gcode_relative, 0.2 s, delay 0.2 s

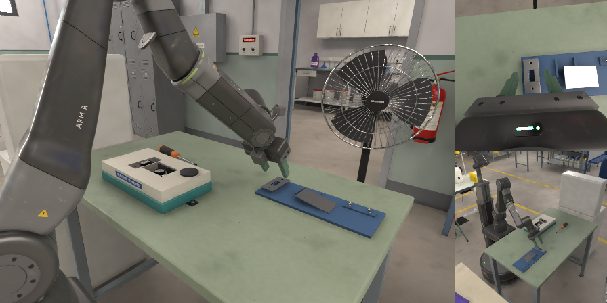R 647 -64 64, 57 1 -82, 2 -100 0, 54. Base. Camera 20 -451 371, 70 63 -33, 67 -74 1

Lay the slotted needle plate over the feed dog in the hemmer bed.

G4 P0
